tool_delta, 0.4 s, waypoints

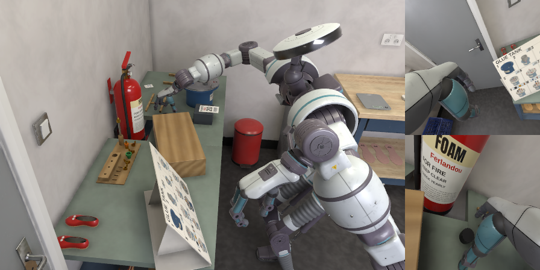R -194 955 1667, 0 100 0, -90 0 43, 85, tips 21 -14 152, 22 129 153, 8 54 98. L 147 623 568, 0 100 0, 95 0 32, 40, tips 21 -27 153, 30 -88 155, 6 -88 154. Base. Camera 1006, 2 56 83, 100 -3 0

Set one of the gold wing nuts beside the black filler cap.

R501500493500500500501t500501500i499496501m501500495 L500500500500500500501t500500500i500500500 B500500500
